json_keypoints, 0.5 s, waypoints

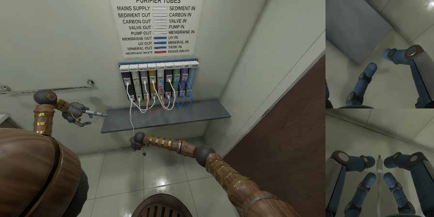R 520 370 680, 26 34 -90, -9 94 33, 31, tips 0 -26 177, 24 0 176, 0 24 176, -25 0 176. L 470 671 978, 33 -13 -94, -91 -32 -27, 24, tips 0 22 179, 146 0 158, 0 -22 179, -146 0 157. Base. Head 15 44. Camera 114 27 1586, 69 18 -70, 26 -97 0
{"right": {"points": [489.8, 329.6, 789.0, 522.7, 346.4, 672.0, 518.3, 394.4, 688.8], "thumb": [0.0, -26.1, 177.0], "index": [24.3, 0.4, 176.2], "middle": [0.3, 24.5, 176.0], "ring": [-24.7, -0.2, 176.1]}, "left": {"points": [430.8, 687.0, 1090.4, 449.9, 664.4, 972.0, 490.0, 678.4, 984.0], "thumb": [0.0, 21.9, 178.6], "index": [145.7, -0.2, 157.9], "middle": [-0.2, -22.0, 178.9], "ring": [-146.0, -0.1, 157.5]}, "base": [0.0, 0.0, 0.000], "head": [0.263, 0.766]}

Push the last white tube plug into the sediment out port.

{"right": {"points": [503.3, 344.8, 780.1, 534.8, 367.6, 665.0, 531.6, 402.3, 677.0], "thumb": [0.0, -20.4, 176.2], "index": [17.5, 0.4, 175.5], "middle": [0.1, 18.9, 175.3], "ring": [-18.5, 0.1, 175.3]}, "left": {"points": [430.7, 686.9, 1090.5, 449.8, 664.2, 972.1, 490.0, 678.2, 984.2], "thumb": [0.0, 22.2, 178.6], "index": [145.3, -0.2, 158.0], "middle": [-0.2, -22.7, 178.6], "ring": [-145.2, -0.2, 157.7]}, "base": [-0.1, 0.0, 0.000], "head": [0.261, 0.767]}
